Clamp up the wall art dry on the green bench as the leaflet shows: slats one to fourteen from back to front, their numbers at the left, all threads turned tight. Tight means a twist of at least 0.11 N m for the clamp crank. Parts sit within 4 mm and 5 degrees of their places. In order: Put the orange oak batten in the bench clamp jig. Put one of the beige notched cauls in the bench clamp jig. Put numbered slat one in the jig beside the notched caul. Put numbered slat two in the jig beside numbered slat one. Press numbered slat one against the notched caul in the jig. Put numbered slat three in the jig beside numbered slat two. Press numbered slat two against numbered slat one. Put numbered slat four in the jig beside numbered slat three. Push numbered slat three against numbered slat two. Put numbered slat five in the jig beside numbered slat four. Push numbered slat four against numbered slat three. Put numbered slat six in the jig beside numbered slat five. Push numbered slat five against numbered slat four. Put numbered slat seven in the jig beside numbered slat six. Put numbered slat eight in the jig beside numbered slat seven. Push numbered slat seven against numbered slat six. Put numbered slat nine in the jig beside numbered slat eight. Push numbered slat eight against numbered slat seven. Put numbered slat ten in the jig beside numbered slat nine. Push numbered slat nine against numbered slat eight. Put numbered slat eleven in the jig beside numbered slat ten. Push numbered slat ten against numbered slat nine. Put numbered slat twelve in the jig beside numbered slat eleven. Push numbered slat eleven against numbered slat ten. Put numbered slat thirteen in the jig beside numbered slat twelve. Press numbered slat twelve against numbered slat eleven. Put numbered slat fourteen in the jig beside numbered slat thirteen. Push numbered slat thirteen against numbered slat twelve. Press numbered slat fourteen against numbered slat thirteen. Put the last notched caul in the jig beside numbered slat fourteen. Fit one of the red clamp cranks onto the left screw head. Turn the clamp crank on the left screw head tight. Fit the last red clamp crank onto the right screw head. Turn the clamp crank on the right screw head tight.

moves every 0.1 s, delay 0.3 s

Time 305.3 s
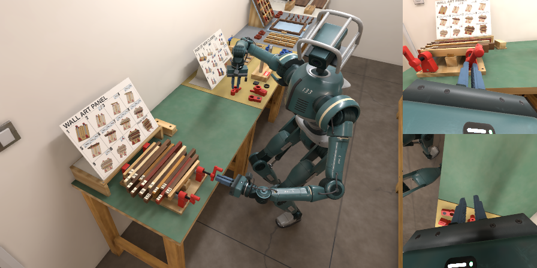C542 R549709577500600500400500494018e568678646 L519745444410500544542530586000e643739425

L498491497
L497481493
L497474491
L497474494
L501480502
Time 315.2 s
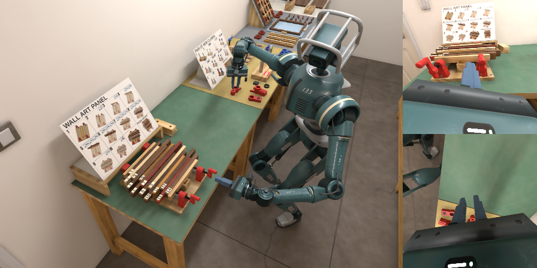C542 R550709577500600500400500494018e568678646 L520736433410500544542530586000e643736422

L511488495500500500540
L516483492500500500540
L518480491500500500540
L517480492500501500536
L513485494
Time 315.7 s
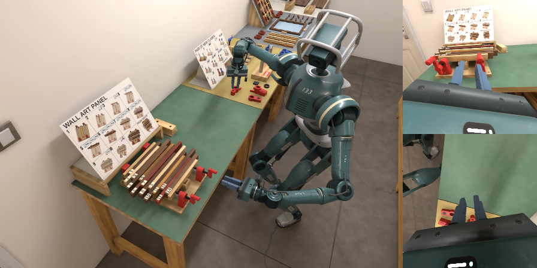C542 R549709577500600500400500494018e568678646 L528731430410501544542530586034e651733419

L508492496
L503497499
hold
hold
hold
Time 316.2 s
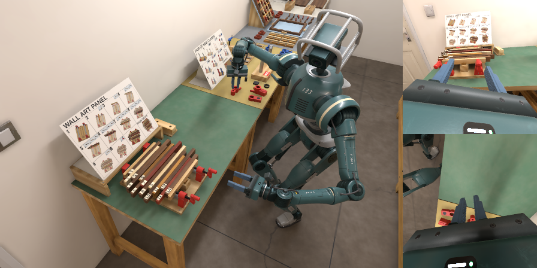C542 R549709577500600500400500494018e568678646 L533725427410501544543530586070e656728415

hold
hold
hold
hold
hold
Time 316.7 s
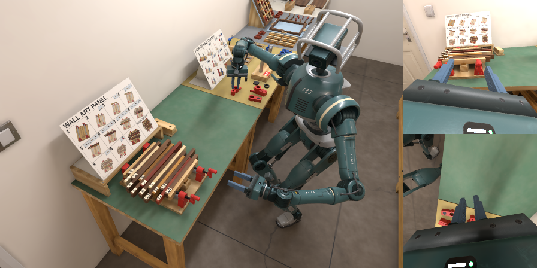C542 R549709577500600500400500494018e568678646 L533725427410501544543530586070e656728415

hold
hold
hold
hold
hold
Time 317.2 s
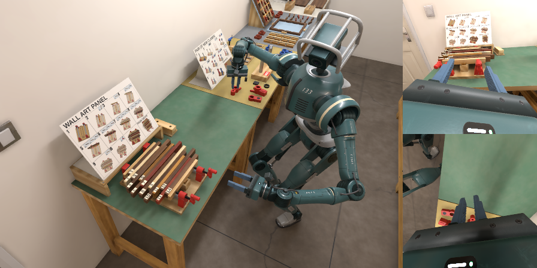C542 R549709577500600500400500494018e568678646 L533725427410501544543530586070e656728415

done
